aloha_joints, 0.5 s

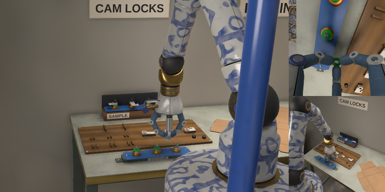R joints -3 28 -11 125 11 27 17, 428 -48 43, 1 -1 -100, 83 -56 1, 14, tips 0 -16 132, 13 7 132, -13 7 132. Torso joints 533. Base. Camera -553 733 621, 77 -54 -33, -56 -83 3
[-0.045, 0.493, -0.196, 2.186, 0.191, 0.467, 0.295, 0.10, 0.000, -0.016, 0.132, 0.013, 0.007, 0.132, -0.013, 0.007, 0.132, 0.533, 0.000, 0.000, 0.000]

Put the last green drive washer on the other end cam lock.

[-0.010, 0.445, -0.200, 2.307, 0.193, 0.399, 0.262, 0.00, 0.000, -0.013, 0.130, 0.008, 0.004, 0.130, -0.008, 0.005, 0.130, 0.533, 0.000, 0.000, 0.000]
